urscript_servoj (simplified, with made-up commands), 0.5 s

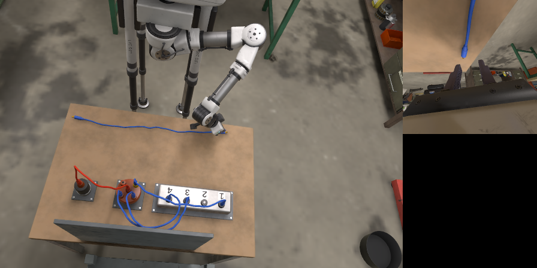R joints -98 108 115 137 -71 -93 21, 428 306 63, -29 51 -81, -87 -49 0, 40. Torso joints 649. Base. Camera 1092 66 1256, -45 11 -88, -7 98 16
servoj([-1.7176, 1.8884, 2.0043, 2.3932, -1.2369, -1.6252, 0.3649])
rq_move(163)
set_torso([0.649])
set_base([0.000, 0.000, 0.0000])

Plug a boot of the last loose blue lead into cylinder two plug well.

servoj([-1.6790, 1.8188, 2.1086, 2.3095, -1.1579, -1.5920, 0.3429])
set_torso([0.650])
